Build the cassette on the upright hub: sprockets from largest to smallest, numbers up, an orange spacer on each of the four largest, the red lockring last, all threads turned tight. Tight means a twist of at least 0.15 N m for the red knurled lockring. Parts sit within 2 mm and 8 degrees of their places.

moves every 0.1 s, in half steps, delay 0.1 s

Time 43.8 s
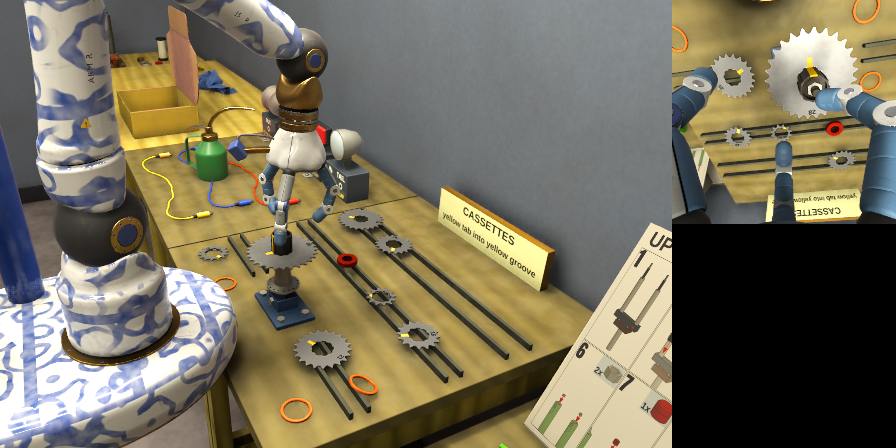C527 R485601448492600496521505598082t500429647i532519640m466519641e430500409

R535522455489532509500i497498495m504498494
R541532450487530509500t500523500i488493496m512493496
R545542446487530507500t500511500i499499498m501499498
R545550446485530507500t500512499m499501499
R544556444485530507500t500508499m496502499
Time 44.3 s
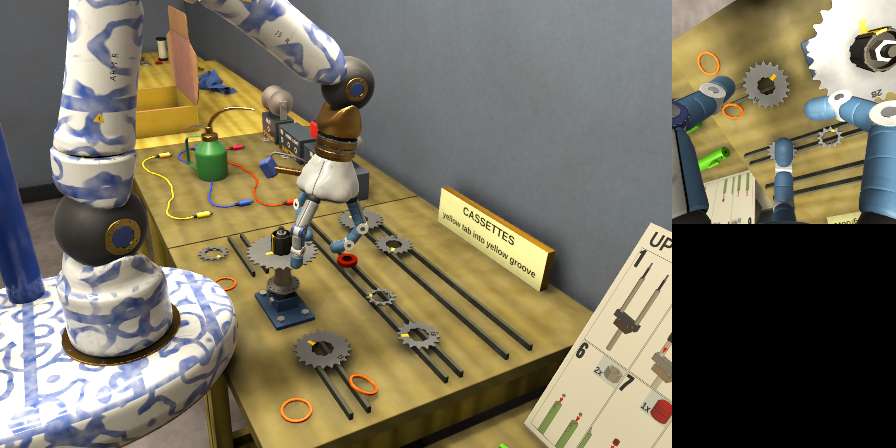C527 R495609435482598490547517587061t500443647i525515634m474515635e440502419

R543558448485530507500t500512500e571532557
R543556448485530507500t500508500
R543556450485530507500t500502500
R543556450485532505500t500498500
R541558450485532505500t500496500
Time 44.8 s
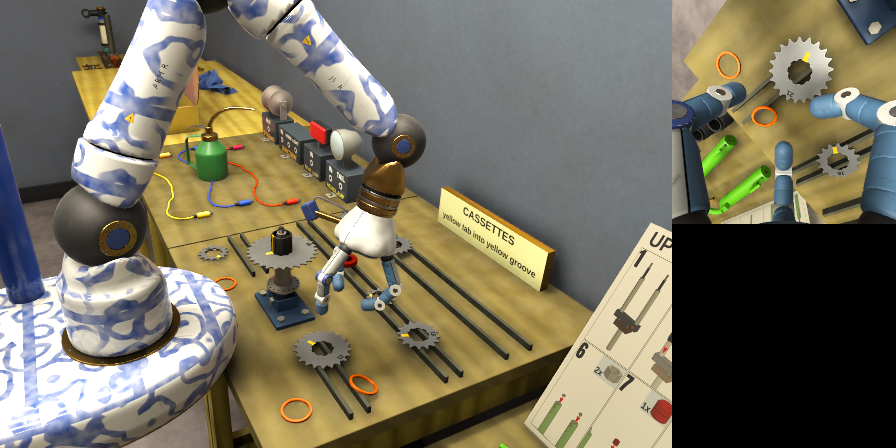C527 R506624421471594484566532568059t500454647i529516634m471516634e460511433

R539558450485530507500t500489500i497499499m502499499
R537556453485528507500t500502500i486492493m514492493
R530552459487526505500t500519497i477487485m523487485
R515542469492516501500t500530494i476486482m525486482
R502530482496506500500t500484500i512507506m488507506
